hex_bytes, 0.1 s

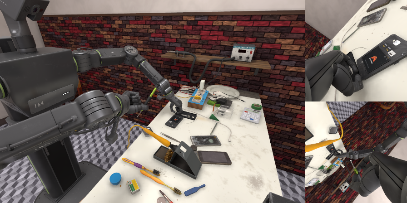R -18 258 439, 89 23 38, -43 25 86, 0, tips 15 32 89, 15 52 91, 6 38 53, -8 35 48, -17 33 45. L 151 538 827, 4 100 1, -90 3 43, 2, tips 14 -29 91, 15 -50 92, 5 -36 62, -8 -34 56, -18 -33 50. Camera 558, 0 48 88, 100 0 0

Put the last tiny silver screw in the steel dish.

800800800800800800FEF8008008008008008008008008008008008008008008008027F78017F780B85DFAD800800800800800800800800800800800800800800800
